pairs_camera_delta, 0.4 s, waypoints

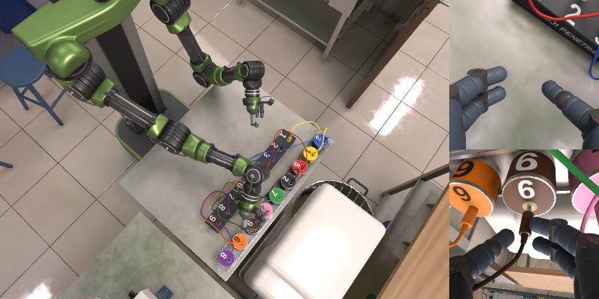R 116 290 1226, 24 73 64, 71 -58 40, 17, tips 0 -19 146, 12 14 146, -12 16 146. L 145 -130 1401, 25 55 80, -27 83 -48, 36, tips 0 27 145, 12 -26 147, -12 -26 147. Base. Camera 1369, 1 -33 -94

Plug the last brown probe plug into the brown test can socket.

R: position x=+0 y=+0 z=+0 rotation rx=+0.3 ry=+0.0 rz=-0.2 grip=-8 thumb thumb_x=+0 thumb_y=+5 thumb_z=-1 index index_x=+0 index_y=-4 index_z=+0 middle middle_x=+0 middle_y=-5 middle_z=+0 | L: position x=+0 y=+0 z=+0 rotation rx=+0.1 ry=+0.0 rz=+0.0 grip=+1 index index_x=+0 index_y=+0 index_z=+0 middle middle_x=+0 middle_y=+0 middle_z=+0 | base forward=+0 left=+0 turn_left=+0.0
